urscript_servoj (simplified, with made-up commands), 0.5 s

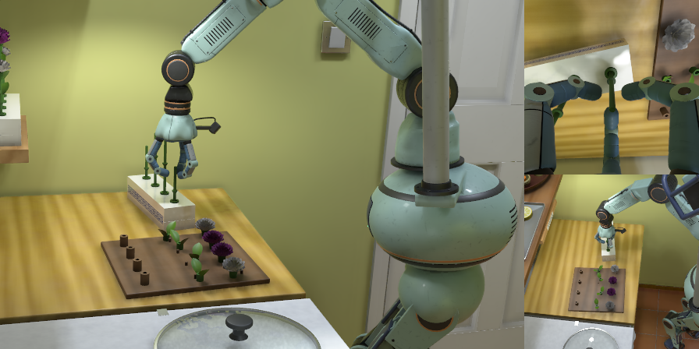R joints -21 38 91 -2 44 -73, 498 205 121, 0 2 -100, -10 100 2, 26, tips 0 -21 133, 18 11 133, -19 10 133. Torso joints 286. Base. Camera -255 1771 661, 31 -90 -29, -94 -34 6
servoj([-0.3728, 0.6572, 1.5920, -0.0422, 0.7689, -1.2671])
rq_move(208)
set_thumb([0.000, -0.021, 0.133])
set_index([0.018, 0.011, 0.133])
set_middle([-0.019, 0.010, 0.133])
set_torso([0.286])
set_base([0.000, 0.000, 0.0000])

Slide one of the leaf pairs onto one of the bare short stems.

servoj([-0.4622, 0.6001, 1.5965, -0.0661, 0.8266, -1.0985])
rq_move(182)
set_thumb([0.000, -0.028, 0.133])
set_index([0.024, 0.015, 0.133])
set_middle([-0.025, 0.014, 0.133])
